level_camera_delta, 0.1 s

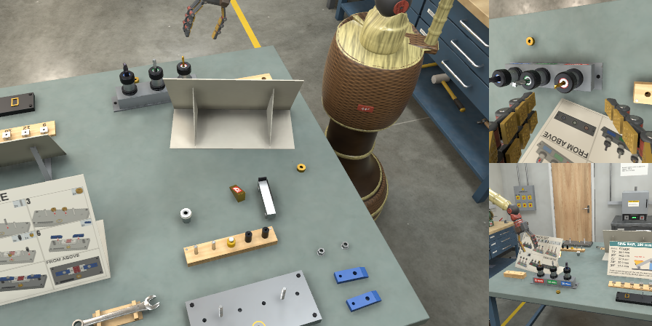R -113 891 1320, -35 93 -8, 88 36 31, 90. Base. Camera 1146, 3 76 64, 100 -4 0

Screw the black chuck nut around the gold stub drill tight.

done
